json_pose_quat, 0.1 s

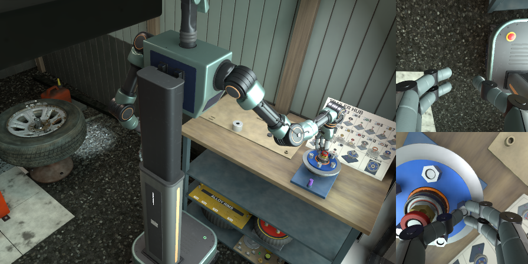R 507 -512 984, 1 0 -100, 75 66 1, 1, tips 0 -7 139, 12 13 146, -12 10 145. L 103 332 658, -2 12 -99, -8 -99 -12, 30, tips 0 24 145, 12 -23 147, -12 -23 147. Base. Camera -888 -731 2028, 64 45 -62, 61 -79 6
{"right": {"position": [0.507, -0.512, 0.984], "rotation": [0.007, 0.411, 0.912, 0.002], "gripper": 0.001, "thumb": [0.000, -0.007, 0.139], "index": [0.012, 0.013, 0.146], "middle": [-0.012, 0.010, 0.145]}, "left": {"position": [0.103, 0.332, 0.658], "rotation": [0.059, -0.997, 0.041, 0.010], "gripper": 0.030, "thumb": [0.000, 0.024, 0.145], "index": [0.012, -0.023, 0.147], "middle": [-0.012, -0.023, 0.147]}, "base": [0.000, 0.000, 0.000]}

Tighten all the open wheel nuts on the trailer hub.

{"right": {"position": [0.502, -0.513, 0.970], "rotation": [0.001, 0.474, 0.881, 0.007], "gripper": 0.000, "thumb": [0.000, 0.016, 0.127], "index": [0.012, -0.014, 0.131], "middle": [-0.012, -0.014, 0.131]}, "left": {"position": [0.104, 0.331, 0.659], "rotation": [0.060, -0.997, 0.041, 0.011], "thumb": [0.000, 0.024, 0.146]}}
